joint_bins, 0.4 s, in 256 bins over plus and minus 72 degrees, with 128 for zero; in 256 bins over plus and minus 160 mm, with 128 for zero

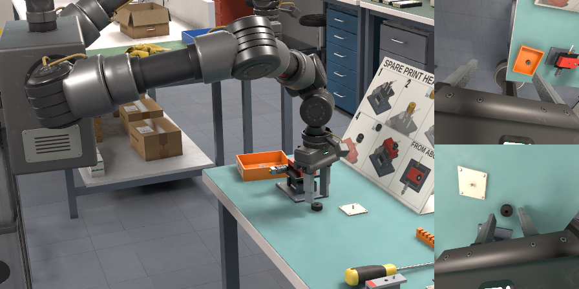R joints 104 12 -129 74 -58 23 -148, 619 -182 41, -1 0 -100, -84 -54 0, 44. L joints 125 11 -128 69 -75 42 142, 619 204 260, 0 0 -100, 0 -100 0, 110. Torso joints 746. Camera 97 -1634 712, 19 92 -33, 98 -21 -5

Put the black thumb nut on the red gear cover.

124 127 127 126 130 126 128 103 128 128 128 128 128 128 128 255 128
